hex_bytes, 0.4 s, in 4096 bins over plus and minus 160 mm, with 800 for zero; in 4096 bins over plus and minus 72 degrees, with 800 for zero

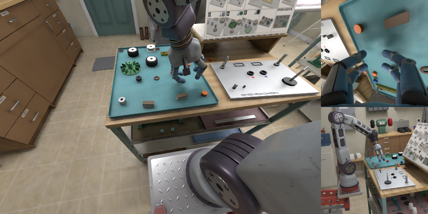R 111 264 342, 37 89 25, -92 38 3, 35, tips 18 -25 147, 18 25 146, -18 25 147, -18 -25 146. Base. Camera 317, 0 81 58, 100 0 0

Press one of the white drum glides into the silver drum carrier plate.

90881279E76B8F6AE5BA0800800800800800800800800800800800800800800800
